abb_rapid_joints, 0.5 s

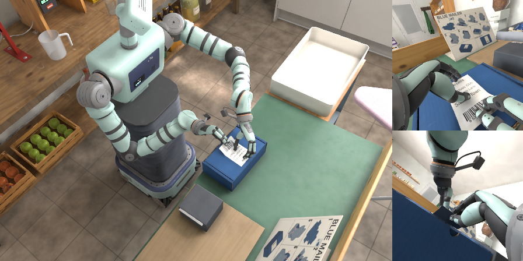R joints 32 10 -38 111 -45 -69 90, 568 -48 99, 91 -1 -42, 42 -14 90, 0, tips 13 33 103, 19 40 105, 4 43 104. L joints 78 32 -51 81 73 -58 75, 637 -51 94, -3 -57 -82, -97 20 -10, 40, tips 13 -13 105, 18 -65 105, 3 -65 105. Torso joints 189. Base. Camera 946 -635 1175, -39 43 -82, 80 60 -6
T_ROB_R: MoveAbsJ [32.0,9.6,-37.9,110.6,-45.4,-69.0,90.2], vmax, fine, tool0;
T_ROB_R: g_MoveTo 0.0;
T_ROB_R: Set_thumb [13.0,33.4,103.3];
T_ROB_R: Set_index [18.6,40.3,104.9];
T_ROB_R: Set_middle [3.6,43.0,104.2];
T_ROB_L: MoveAbsJ [78.1,32.1,-51.4,80.6,72.6,-57.8,75.2], vmax, fine, tool0;
T_ROB_L: g_MoveTo 39.9;
T_ROB_L: Set_thumb [12.8,-13.0,104.6];
T_ROB_L: Set_index [17.9,-65.4,105.4];
T_ROB_L: Set_middle [3.5,-65.5,105.1];
Set_torso [188.8];
Set_base [0.0,0.0,0.0];

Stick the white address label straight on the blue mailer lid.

T_ROB_R: MoveAbsJ [32.2,9.6,-37.7,110.2,-45.3,-68.9,90.3], vmax, fine, tool0;
T_ROB_R: Set_thumb [17.0,48.7,97.1];
T_ROB_R: Set_index [15.9,28.3,99.3];
T_ROB_R: Set_middle [3.8,39.2,102.5];
T_ROB_L: MoveAbsJ [76.5,31.3,-51.8,79.5,71.0,-55.8,73.8], vmax, fine, tool0;
T_ROB_L: g_MoveTo 39.6;
T_ROB_L: Set_thumb [12.9,-13.7,104.6];
T_ROB_L: Set_index [17.9,-66.0,105.4];
T_ROB_L: Set_middle [3.5,-65.0,105.1];
Set_base [0.1,0.0,0.0];
